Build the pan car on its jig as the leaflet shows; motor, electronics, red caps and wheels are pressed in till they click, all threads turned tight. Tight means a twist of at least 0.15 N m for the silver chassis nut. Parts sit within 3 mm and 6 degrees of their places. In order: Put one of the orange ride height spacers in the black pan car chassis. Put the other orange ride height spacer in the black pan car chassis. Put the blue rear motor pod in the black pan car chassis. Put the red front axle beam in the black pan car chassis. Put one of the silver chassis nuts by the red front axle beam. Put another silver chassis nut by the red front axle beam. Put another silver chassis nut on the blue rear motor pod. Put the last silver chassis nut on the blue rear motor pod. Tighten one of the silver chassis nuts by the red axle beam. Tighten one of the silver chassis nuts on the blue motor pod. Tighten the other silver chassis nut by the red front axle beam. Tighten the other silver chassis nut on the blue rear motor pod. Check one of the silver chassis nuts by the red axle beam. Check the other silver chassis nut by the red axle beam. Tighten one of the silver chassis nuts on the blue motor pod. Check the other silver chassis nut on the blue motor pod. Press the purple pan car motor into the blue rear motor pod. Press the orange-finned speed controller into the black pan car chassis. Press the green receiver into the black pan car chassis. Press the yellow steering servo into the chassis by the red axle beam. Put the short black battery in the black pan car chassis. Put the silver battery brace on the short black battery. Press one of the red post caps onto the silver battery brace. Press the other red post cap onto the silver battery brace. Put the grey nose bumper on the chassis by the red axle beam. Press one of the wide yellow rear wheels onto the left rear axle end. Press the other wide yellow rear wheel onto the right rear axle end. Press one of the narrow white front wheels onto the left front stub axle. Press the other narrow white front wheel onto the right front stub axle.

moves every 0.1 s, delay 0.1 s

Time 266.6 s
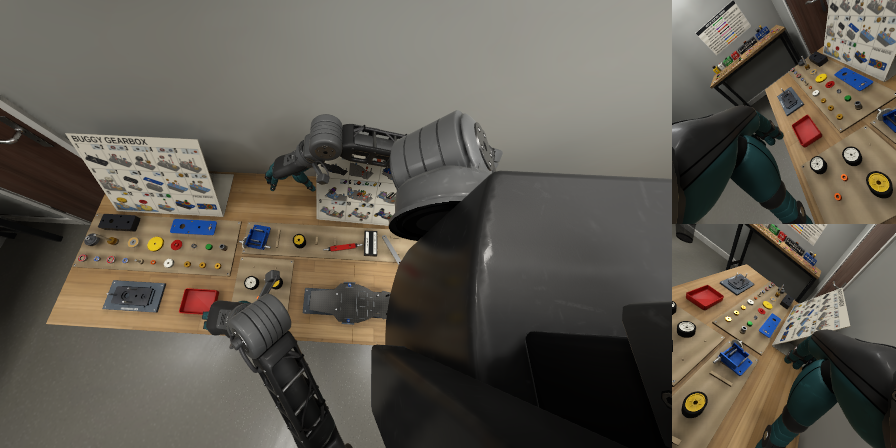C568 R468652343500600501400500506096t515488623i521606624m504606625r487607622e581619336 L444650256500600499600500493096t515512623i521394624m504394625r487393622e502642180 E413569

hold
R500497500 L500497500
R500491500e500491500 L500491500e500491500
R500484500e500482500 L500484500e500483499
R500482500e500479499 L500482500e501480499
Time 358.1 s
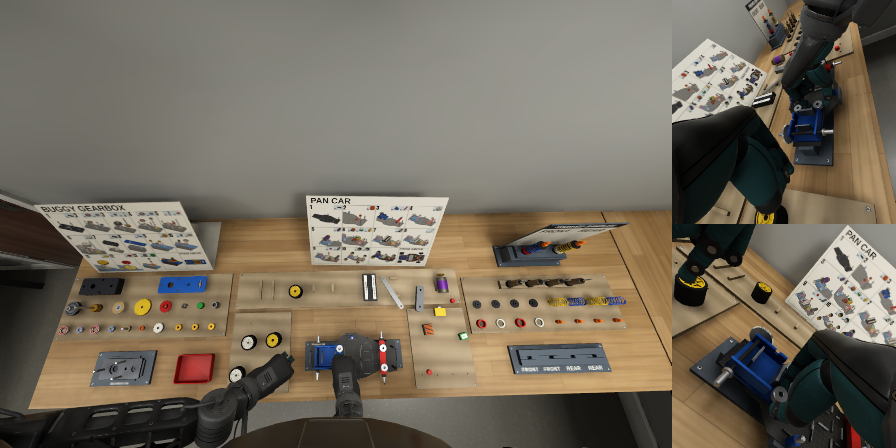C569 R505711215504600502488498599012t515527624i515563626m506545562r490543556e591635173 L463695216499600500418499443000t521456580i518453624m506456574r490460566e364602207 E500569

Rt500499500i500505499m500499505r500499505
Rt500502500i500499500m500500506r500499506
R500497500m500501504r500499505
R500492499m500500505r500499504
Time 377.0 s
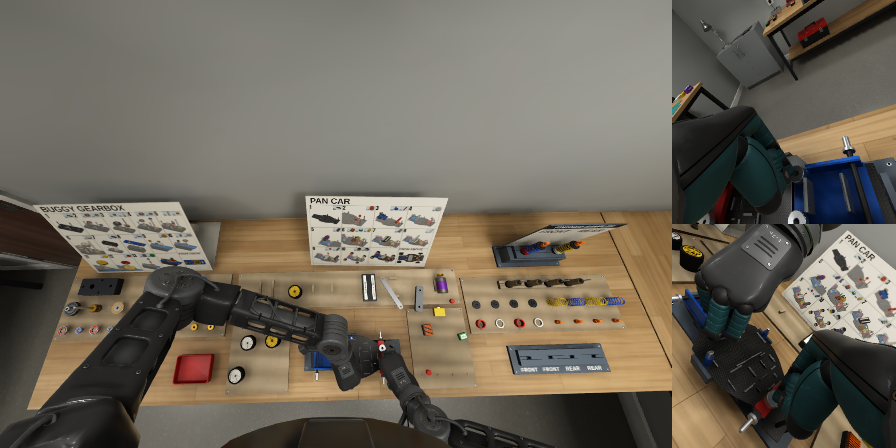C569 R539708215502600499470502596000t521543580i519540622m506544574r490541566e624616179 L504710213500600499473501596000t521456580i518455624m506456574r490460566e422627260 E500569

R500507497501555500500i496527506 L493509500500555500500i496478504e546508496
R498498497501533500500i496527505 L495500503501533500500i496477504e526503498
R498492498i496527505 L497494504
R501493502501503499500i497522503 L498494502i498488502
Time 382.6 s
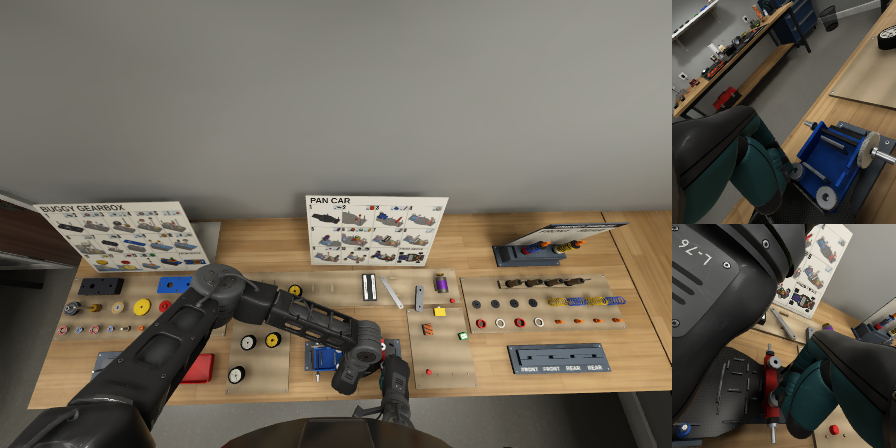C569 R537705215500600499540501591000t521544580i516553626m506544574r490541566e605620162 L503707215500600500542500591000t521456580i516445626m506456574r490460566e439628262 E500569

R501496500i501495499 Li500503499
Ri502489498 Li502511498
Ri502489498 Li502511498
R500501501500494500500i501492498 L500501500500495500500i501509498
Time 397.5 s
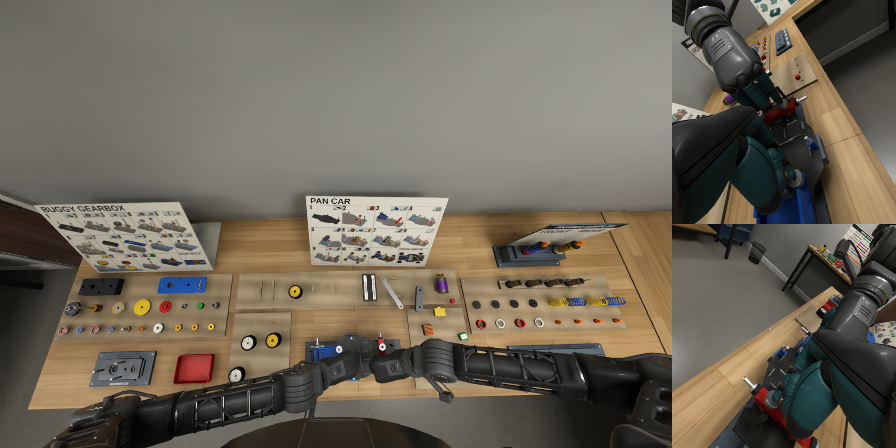C569 R538708216502600500403502476000t521543581i518540622m506544574r490541566e632609218 L505711215500600500403500474000t521456580i519462620m506456574r490460566e395638205 E500569

R503510500500534499500i496520506e500503465 L495510496500534501500i496479508
R503510500500534500500i496521506e498504466 L495510497500535501500i496478507
R504509499499535500500i496520506e496506465 L496511498500535501500
R503509499499536500500i496521506e492508462 L496510498500536501500i496477507
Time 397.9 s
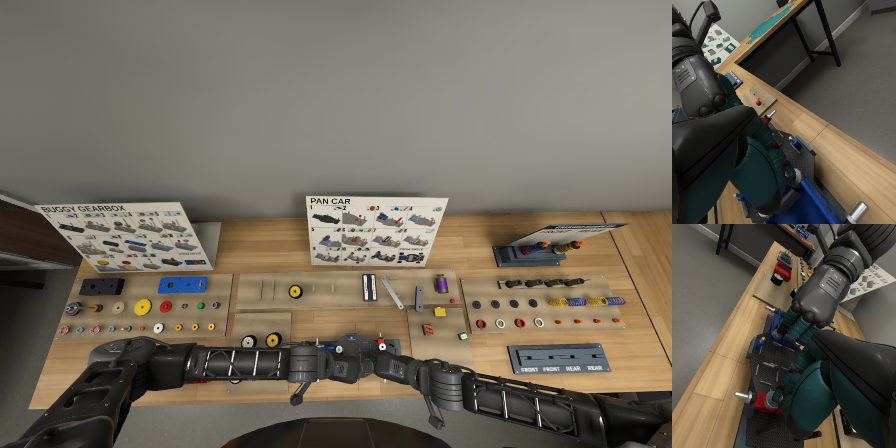C569 R539709217502600500404502529000t521544580i519540622m506544574r490541566e634609203 L505711214500600499405500530000t521456580i519460621m506456574r490460566e398636229 E500569

R502510499500540500500i496522506e487511457 L495510499500540501500i496476507
R502509498500549500500e479515448 L495511499500550500500e543488550
R503509497500558500500i495523507e470519443 L494511499500558500500i496477507
R502509497500562500500i495525507 L494511499500562500500i496477507
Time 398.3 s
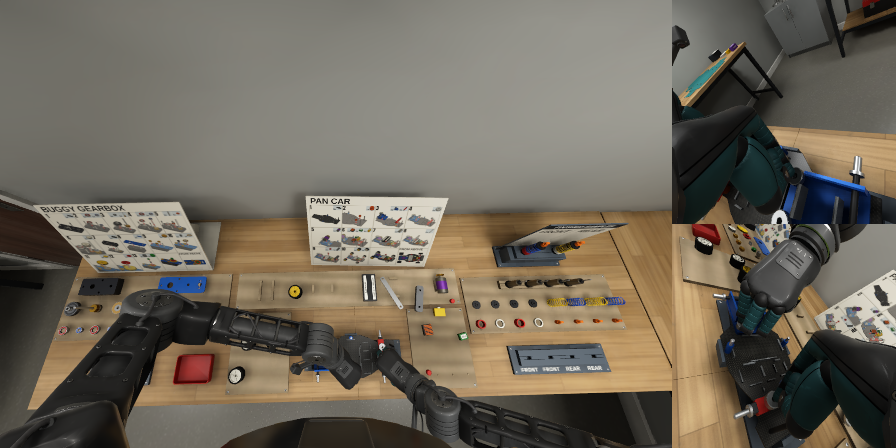C569 R539709217502600499435502576000t521544580i519541621m506544574r490541566e629612186 L505710213499600499437500578000t521456580i518457621m506456574r490460566e411631251 E500569

R501509497500562500500i495525507 L493511500500562500500i497480507
R500509497500562500500i496524506 L493511501500562500500i497480506e557503506
R499506498500554500500i496524506 L493507503500553500500i497483506e542509493
R498497497501531500500i496525505 L495499505500531500500i497484505e519508492
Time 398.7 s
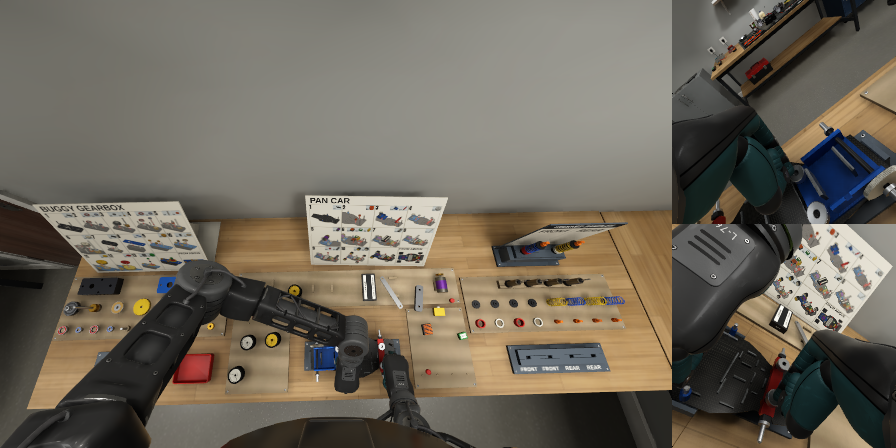C569 R539706216501600498517502599000t521544580i518543623m506544574r490541566e610618164 L503708213499600499520501598000t521456580i518455622m506456574r490460566e435626263 E500569

R498492499i496524504 L497493506i498488504e503502497
R501493503 L498494503
R502496502i500501500 L501497501i500502500
R501499500500501500500i502488498 Li501506499
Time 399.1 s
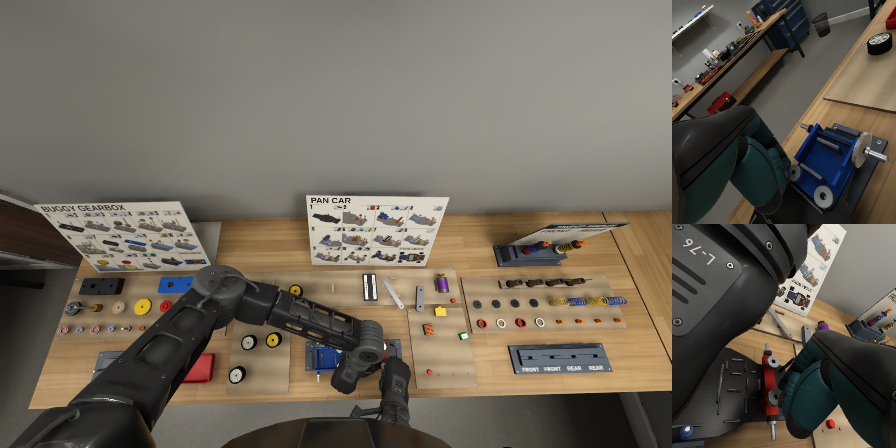C569 R538703215501600499542501591000t521544580i515563628m506544574r490541566e602619158 L502706215499600500545501589000t521456580i516442627m506456574r490460566e439628261 E500569

R500500500i502487497 Li501506499
Ri501491498 Li501507498
R501501500500491500500 L500500500500491500500i501505499
R501502501501468500500e535491526 L500501500500469500500
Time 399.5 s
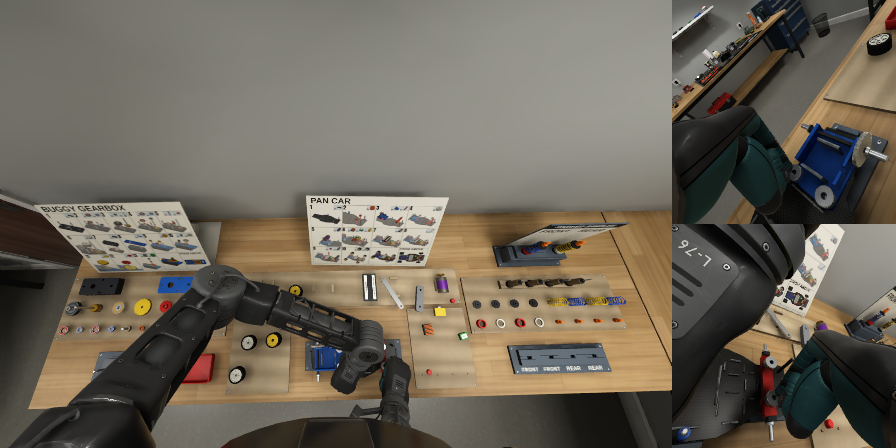C569 R539705214501600499543501590000t521544580i517550625m506544574r490541566e603620157 L503708214499600500545501589000t521456580i517449626m506456574r490460566e440630260 E500569

R501502502501449500500 L499501501500449499500
R501501502500441500500 L499501501500440499500
R499501501500439500500 L499501501500438500500
R499500501500438501500 L499501501500439500500
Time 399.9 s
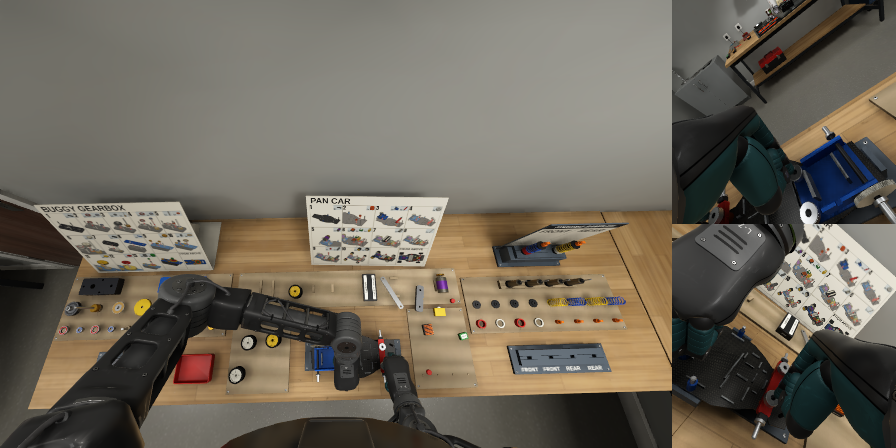C569 R539706215502600499483501599000t521544580i517546624m506544574r490541566e620615171 L503708214499600500484500599000t521456580i518453624m506456574r490460566e421632254 E500569

R500500501500442501500 L499501501500443500500
R500499501500453501500 L499500500500453499500
R500500500499463501500 L500500499500462499500
R499500500499467501500 L500500500500467500500
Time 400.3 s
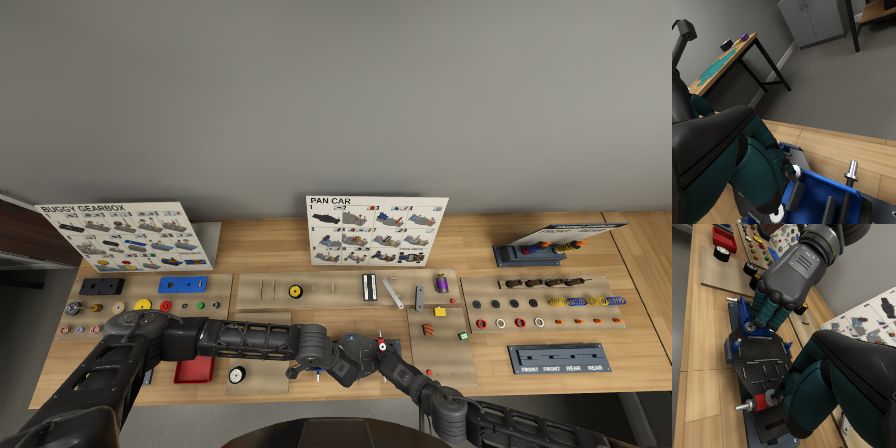C569 R540706215503600500418502557000t521544580i517546624m506544574r490541566e633607192 L503708214499600499418499558000t521456580i518453624m506456574r490460566e401634237 E500569

R499500501500468501500 L499501500501468500500
R500500501500469500500 L499501500501469500500
R499501500499470500500 L499500499500470500500
R499501500499470500500 L500500500500471500500
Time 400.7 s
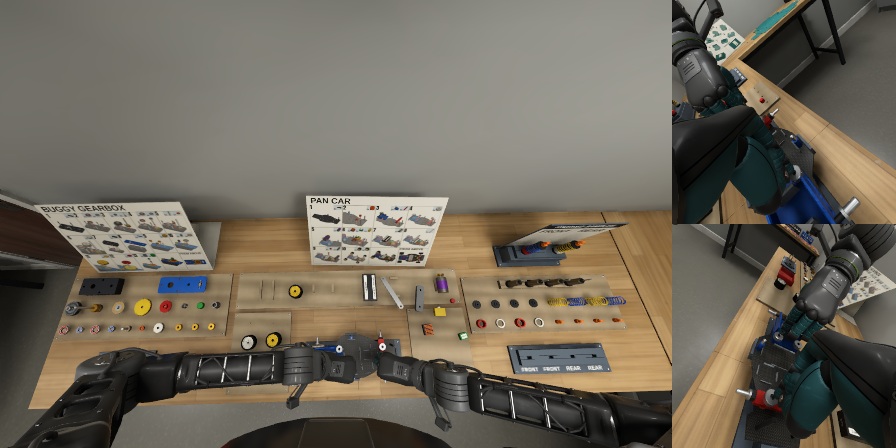C569 R540706216502600500401502515000t521544580i517546624m506544574r490541566e635605208 L503708214499600499401499514000t521456580i518453624m506456574r490460566e394636218 E500569

R499500500500468500500 L499501499501469500500
R499500499500465500500e489501543 L500501499501465500500
R499500499499462500500 L500500499501463500500
R499500500499458500500 L500500499501459501500
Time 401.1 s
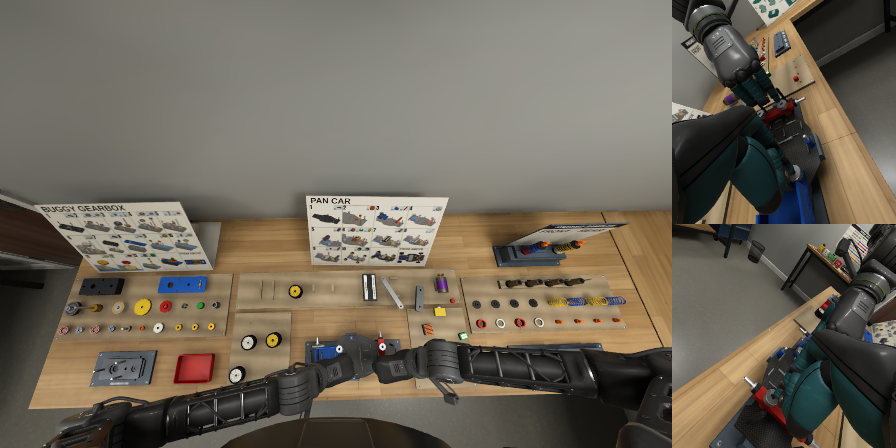C569 R540706217502600501405502470000t521544580i517546624m506544574r490541566e633605225 L503708214499600499405499469000t521456580i518453624m506456574r490460566e394636195 E500569

R499500501500451500500 L500500499500452501500e536491425
R499500499500445500500 L500500498500445501500e549487426
R498500499499441500500e454514550 L500501499501441501500
R499503499499447500500 L500503499501446501500
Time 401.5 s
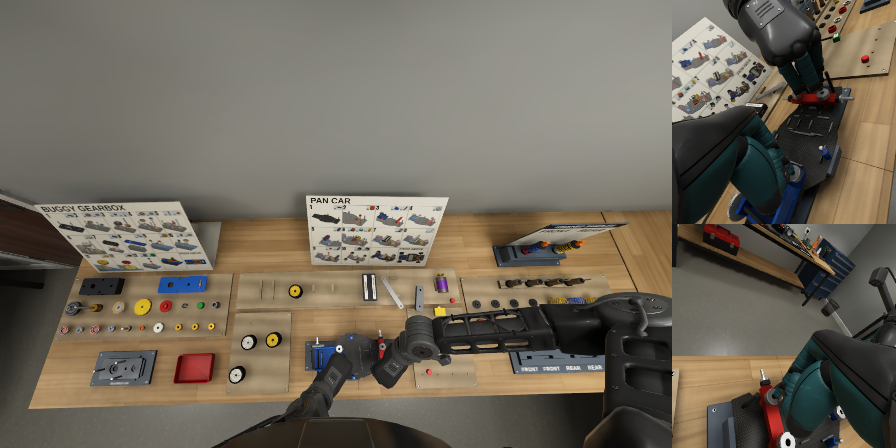C569 R539706217502600501445502417000t521544580i517546624m506544574r490541566e621608246 L503708213499600498445498416000t521456580i518453624m506456574r490460566e407633166 E500569

R499511497500468500500 L501511502501468501500
R499517496 L501516504501488501500
R499512496 L501513503i499498501
R500511501501508500500 L501512499499508500500i499496501
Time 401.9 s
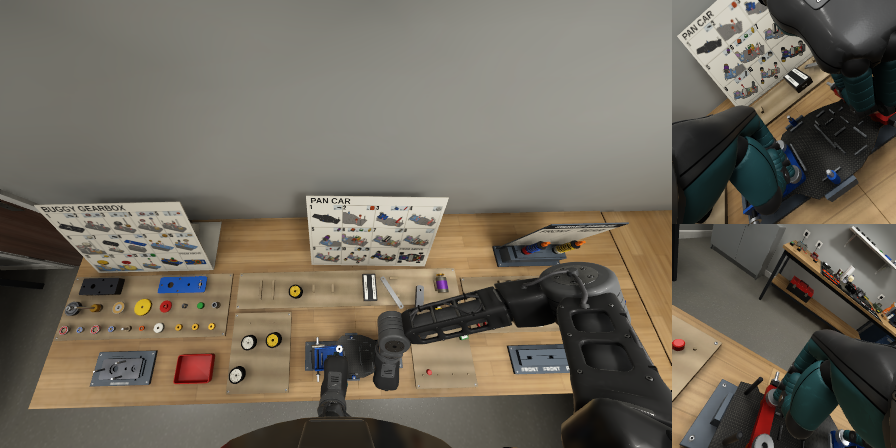C569 R538708216501600500492500400000t521543580i518542622m506544574r490541566e608613257 L503710215500600500493500400000t521457580i518459622m506456574r490460566e424629153 E500569

R499511503500530500500i499509503 L502511498499530500500i499494502e468512524
R499511503500550500500i498510503 L503511495499551500500i498492504e448517545
R499511504501559500500i498511504 L503510494499559501500i498488505e443518563
R500511504501558500500i498512504 L502510493500558501500e451515575
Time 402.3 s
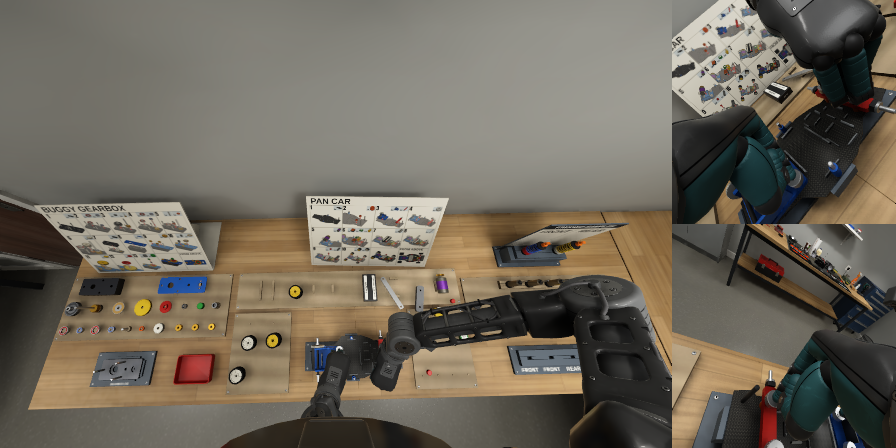C569 R538708215502600500456500410000t521542581i519540622m506544574r490541566e617611248 L504710216500600500457500410000t521456580i519463620m506456574r490460566e412633162 E500569

R501510504501551500500i498513505 L501510494500551500500i497484506
R503510504500543500500i497516505 L499510496500544500500i497482506
R503510503500540500500i497516505 L498510496500540501500i497481506
R504510503501538500500i497516506 L497511496500538501500i496480506
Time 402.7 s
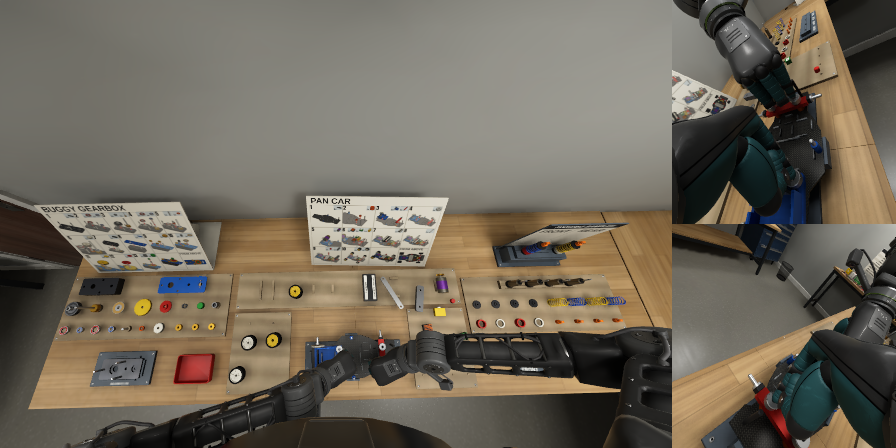C569 R538708216502600500410502456000t521543581i519539621m506544574r490541566e630609228 L505710215500600499411500455000t521457581i519461621m506456574r490460566e396637192 E500569

R505509502501536500500i497517507e507502457 L497511497500536501500i496479506
R506509501500535499500i496519507e504502463 L497511498500535501500i496478506
R505509501500534500500i496520507e500504464 L497511498501535501500i496477506
R505509500500535500500i496519507e498505461 L496511498501535501500i496477506
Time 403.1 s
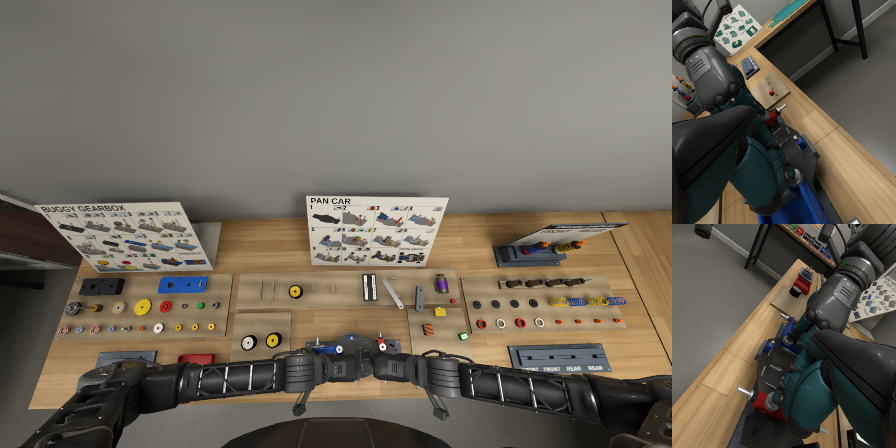C569 R538709216502600499401503512000t521544580i519538620m506544574r490541566e634609211 L505710214500600499401500512000t521457581i518459622m506456574r490460566e395637219 E500569

R503510500501535500500i496519506e494507459 L496511498501535501500i496476506
R503509499501535500500i496522507 L496512498500535500500i496476506
R504509498500543500500i495526508 L496512498500542500500
R503509498500553500500i495527508e477518448 L495512498501553501500i496476505e547492549
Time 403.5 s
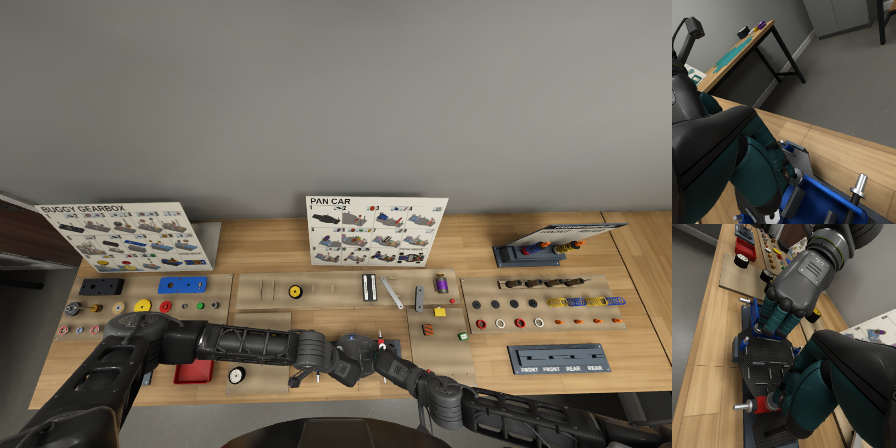C569 R539709217502600499414502551000t521544580i519538620m506544574r490541566e632610195 L505710213500600499415500552000t521456580i518457623m506456574r490460566e403633241 E500569

R502509498500560500500i495527508e467523446 L494512499501560500500i496475506
R501509498500562500500i495528507e457526446 L493512499500562500500i496475505
R501510497500563500500i495528507e448526447 L492513499500562500500
R500509497501562499500e441525451 L492513500501562500500e558503505
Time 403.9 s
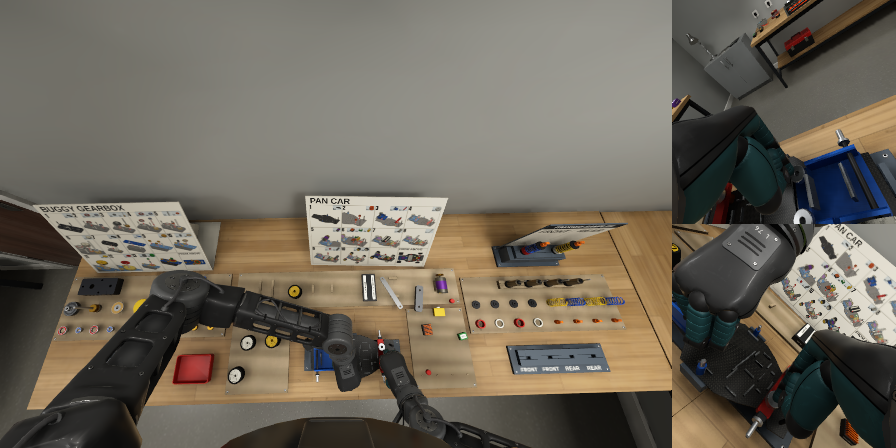C569 R539708216502600498471502596000t521544580i519540621m506544574r490541566e621617175 L505710213500600499473501596000t521456580i518454624m506456574r490460566e424629259 E500569

R498502496501545499500i495529508 L493506502501545500500i496477504e538504497
R497493496501521499500i495525507 L495497503500521501500
R499492500i496521505 L496494504
Ri499506501 L500495501i500497500
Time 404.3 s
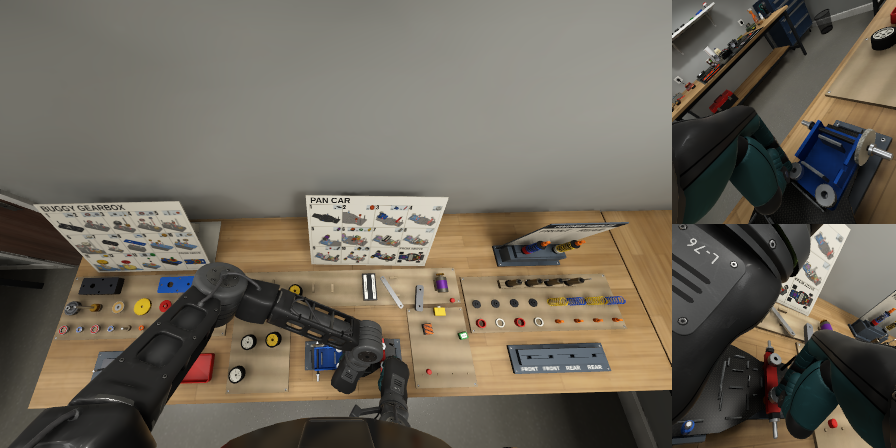C569 R537705215501600498542501591000t521544580i515559627m506544574r490541566e603621161 L502707215499600499544501590000t521456580i515441627m506456574r490460566e440627262 E500569

Ri502489498 Li501508499
Ri502485497 Li502511498
Li501509498
R501501501500483501500i501495499 L499501500500483500500i501508498
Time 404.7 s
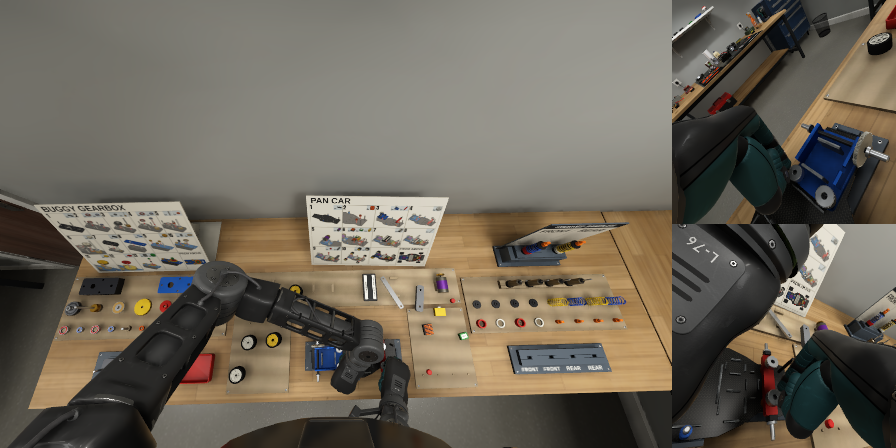C569 R538704215502600499543500590000t521544580i516557627m506544574r490541566e603620161 L502706215499600499545501589000t521456580i516444627m506456574r490460566e440626263 E500569

R503501502500459501500 L499502500501458500500
R503501503501444501500i500498500 L499502501501443500500
R501500502501439501500i500497499 L499501501500439499500
R500500501500438501500i501496499 L499501501500439499500i500501500
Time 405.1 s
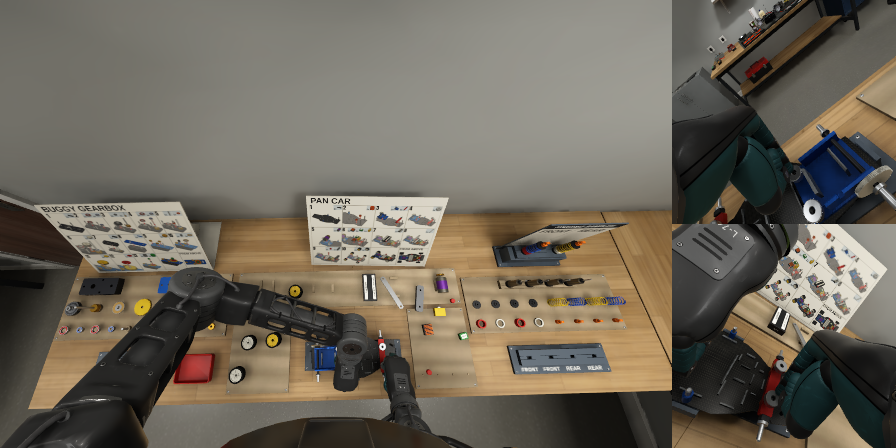C569 R539706215501600499496501600000t521544580i517552626m506544574r490541566e618617170 L503708214499600500497500600000t521456580i517451625m506456574r490460566e426630258 E500569

R500500501500439500500 L499501501500439500500
R500500501500447501500 L499500501500447499500
R499500500500458501500i500499500 L499500500500458499500
R499500500500465501500 L500500500500465499500
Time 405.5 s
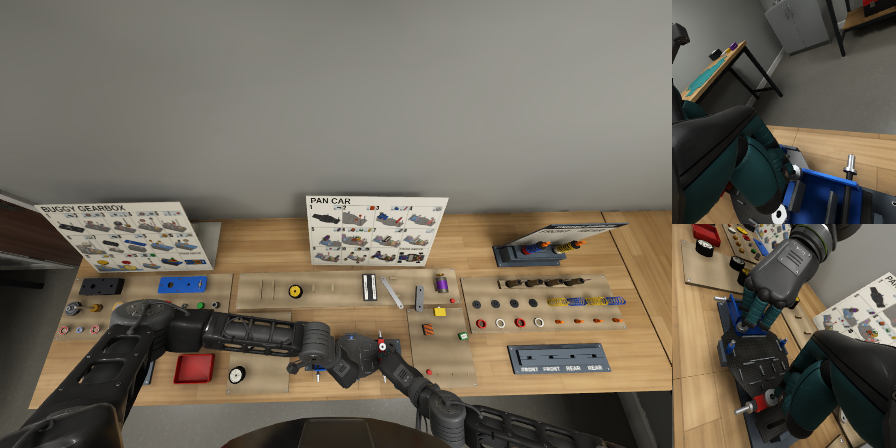C569 R540706215502600499423502564000t521544580i518548625m506544574r490541566e633608191 L503708214499600500423499564000t521456580i517452624m506456574r490460566e403633242 E500569

R499500500500467501500 L500501500500467499500
R500500500500468501500 L499501500500468500500
R500500501500469500500e500498537 L499501500501469500500
R500501500500469500500e498500534 L500500499501470500500
